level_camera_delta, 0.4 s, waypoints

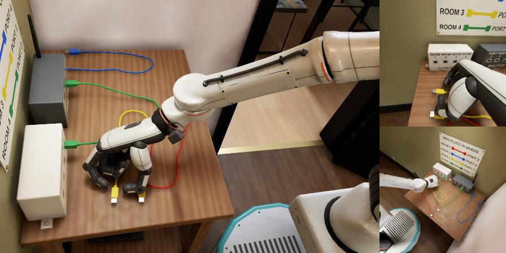R -64 706 372, -8 86 -50, -98 2 19, 17, tips 24 40 155, 24 94 157, 9 61 105, -14 57 94, -30 56 85. Base. Camera 717, 12 76 64, 99 -16 0

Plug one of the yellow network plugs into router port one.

R499505500500500500495t501505500i501494500m500500500r500500499l500500500
